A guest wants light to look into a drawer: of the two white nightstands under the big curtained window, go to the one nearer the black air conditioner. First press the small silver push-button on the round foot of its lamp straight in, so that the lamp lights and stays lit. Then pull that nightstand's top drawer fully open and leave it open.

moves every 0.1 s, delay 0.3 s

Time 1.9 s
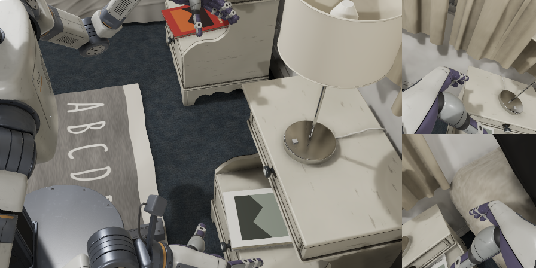C550 R514695346545559567581504441096t515488623i521606624m504606625r487607622l472604602e407710301 L512695506548557433419498441096t515512623i521394624m504394625r487393622l472396602e417732539

hold
Lt507496501i500497499m500499500
Lt537474501i501491496m500491499r500496499
Lt558443487i503475486m500478495r499487495l497496497
Lt550418467i505470479m500461483r497472485l494491493
Lt510413453i505473478m500465479r496470480l490484486
Lt485439464i503484485r496479484l491484485
Li501495494m501491491l494492492
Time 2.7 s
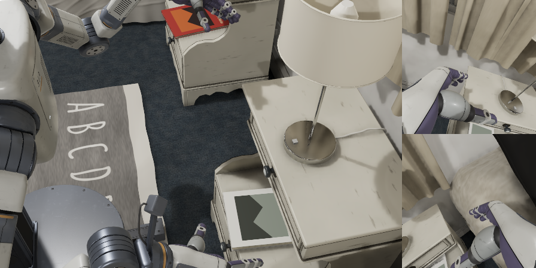C550 R514695346545559567581504441096t515488623i521606624m504606625r487607622l472604602e407710301 L512695506548557433419498441082t565475619i523378617m504377623r487384618l471395602e417732539

Lt490491495i499500500m500499499r499498498
Lt495506506i493526520m499521515r500511509l499501501
Lt492521512i490559528m499575519r502550521l502523513
Lt482535511i493580520m502601485r506590499l511562506
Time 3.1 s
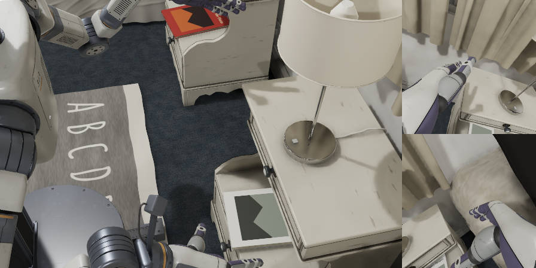C550 R514695346545559567581504441096t515488623i521606624m504606625r487607622l472604602e407710301 L512695506548557433419498441031t562400576i527360601m504347603r483358600l461381590e417732539

Lt471543500i497562506m503579455r507585459l515575477
Lt472536493m503534455r505549450l511551456
Lt481523495i500510498r502512468l507517464
Lt492509497i500504499m500501494l503501485
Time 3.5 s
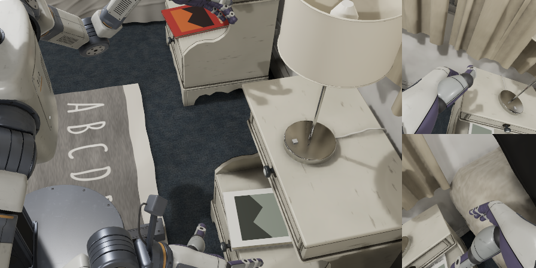C550 R514695346545559567581504441096t515488623i521606624m504606625r487607622l472604602e407710301 L512695506548557433419498441000t546425589i516428629m504441609r487433614l469428604e417732539

Lt496502497i500504499r500500495l501500495
L503502500501500500500t498502498
L507505501503501500500i501503499
L513509499506502500500t499501499i500503499
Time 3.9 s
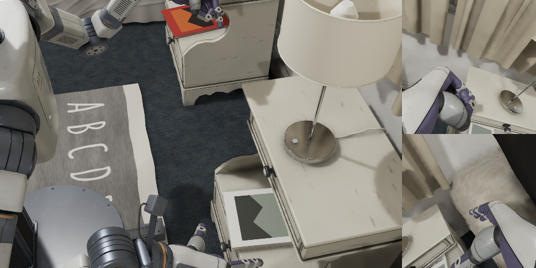C550 R514695346545559567581504441096t515488623i521606624m504606625r487607622l472604602e407710301 L512695506548557433419498441000t523454582i516448626m506457575r490460570l477462561e417732539

L519513497508502500500
L525516490511503500500i500501500
L529519481514504500500
L530518472516505500500
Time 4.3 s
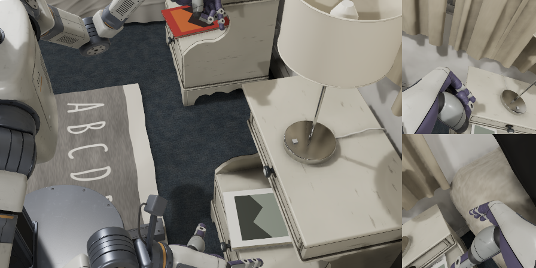C550 R514695346545559567581504441096t515488623i521606624m504606625r487607622l472604602e407710301 L517699506546562437418503443000t521456580i517452625m506457575r490460567l478462559e419731539

L529516464517505500500
L526514458518505500500
L523512455518504500500
L521510454518504500500
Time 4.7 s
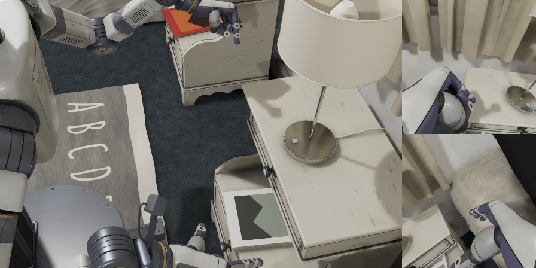C550 R514695346545559567581504441096t515488623i521606624m504606625r487607622l472604602e407710301 L527706498542573447415512449000t521456580i517453624m506457575r490460567l478462559e429729534

L519508453517505500500
L518508452517505500500
L518508451518505500500
L518508451518505500500
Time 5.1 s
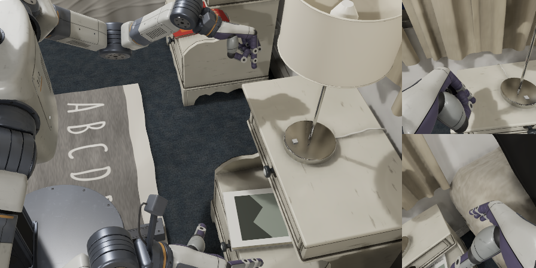C550 R514695346545559567581504441096t515488623i521606624m504606625r487607622l472604602e407710301 L537712480538585465411523460000t521456580i517453624m506457575r490460567l478462559e443726524

L518508451518505500500e527482467
L518509454516505500500e524482468
L518510458515505500500e521483467
L518511465513504500500e516486470
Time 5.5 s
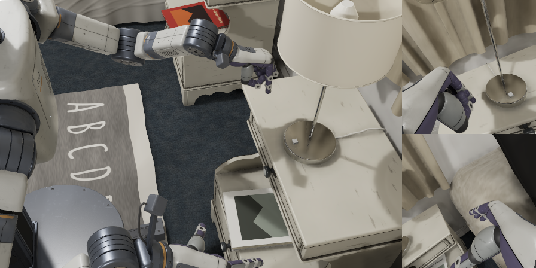C550 R514695346545559567581504441096t515488623i521606624m504606625r487607622l472604602e407710301 L545715461536592485409531474000t521456580i517453624m506457575r490460567l478462559e455720510

L518511475509503500500
L515510486505501500500
L511508494
L506505498
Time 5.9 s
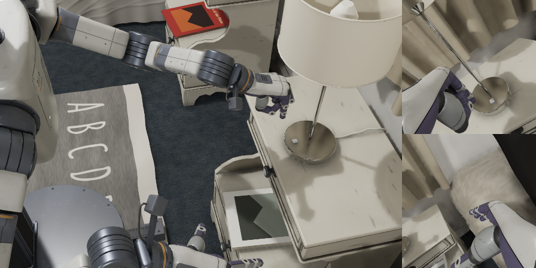C550 R514695346545559567581504441096t515488623i521606624m504606625r487607622l472604602e407710301 L554720444534594503407534487000t521456580i517453624m506457575r490460567l478462559e462713498

hold
L500501500
hold
hold
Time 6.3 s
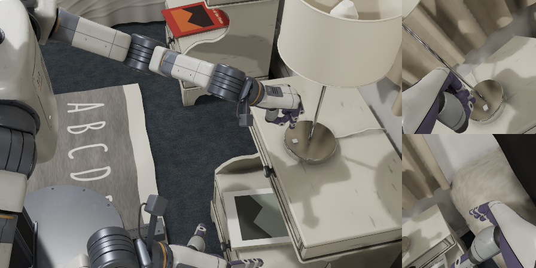C550 R514695346545559567581504441096t515488623i521606624m504606625r487607622l472604602e407710301 L557723443534594505407535488000t521456580i517453624m506457575r490460567l478462559e463712495

L501501500
L503504501
L505509501e500499503
L507515502e502495507
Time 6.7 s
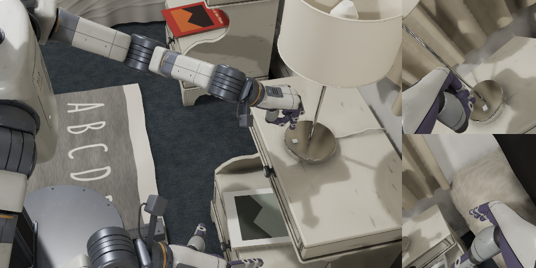C550 R514695346545559567581504441096t515488623i521606624m504606625r487607622l472604602e407710301 L557723443535594505407535488000t521456580i517453624m506457575r490460567l478462559e463713495

L507518503e501496507
L506520503
L504519502
L502515501
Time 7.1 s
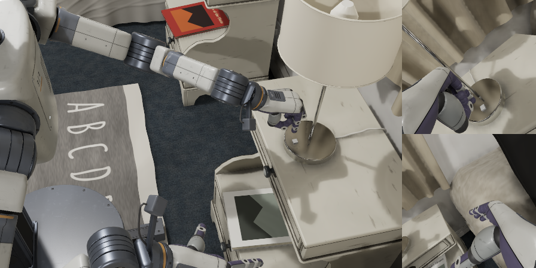C550 R514695346545559567581504441096t515488623i521606624m504606625r487607622l472604602e407710301 L560728444535594505407535488000t521456580i517453624m506457575r490460567l478462559e464711497

L501511500
L500509500
L500508500
L500508500
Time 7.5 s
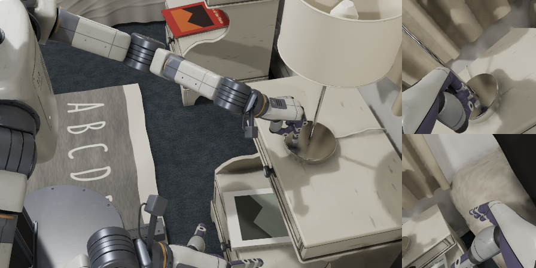C550 R514695346545559567581504441096t515488623i521606624m504606625r487607622l472604602e407710301 L561735444534594505407535488000t521456580i517453624m506457575r490460567l478462559e462713497

L500506500
hold
Li500499500
hold
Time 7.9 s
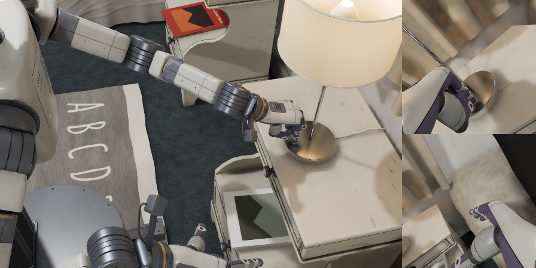C550 R514695346545559567581504441096t515488623i521606624m504606625r487607622l472604602e407710301 L561737444535594504407535488000t521456580i517453624m506457575r490460567l478462559e462715496

hold
L500499500
L499491499
L494481498501501499500
L488473497503503498500
L482475496507505497500i500499500
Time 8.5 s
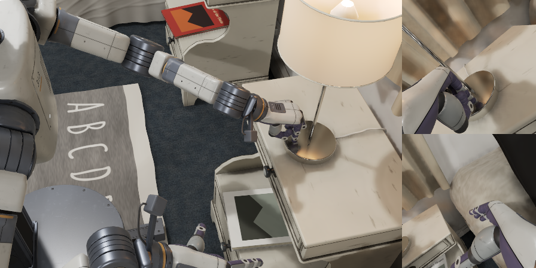C550 R514695346545559567581504441096t515488623i521606624m504606625r487607622l472604602e407710301 L561736444535594505407535488000t521456580i518454624m506457575r490460567l478462559e462714497

L479480494510507496500e501495512
L476487493512508495500e500497513
L474490493513509495500i500499500
L474493492513509495500
